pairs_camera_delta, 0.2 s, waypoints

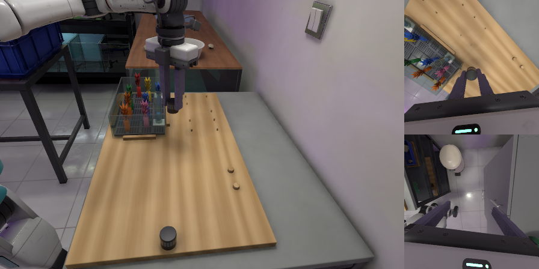R -113 321 -20, -6 80 59, -8 59 -80, 128. L -83 -89 662, -5 81 59, 85 35 -40, 31. Base. Camera 486, 6 -80 -59

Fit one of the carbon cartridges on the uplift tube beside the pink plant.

R: position x=+0 y=+0 z=+0 rotation rx=-0.1 ry=+0.0 rz=+0.0 | L: position x=-23 y=-39 z=+17 rotation rx=+0.2 ry=-0.2 rz=+0.2 grip=-31 | base forward=+0 left=+0 turn_left=+0.0
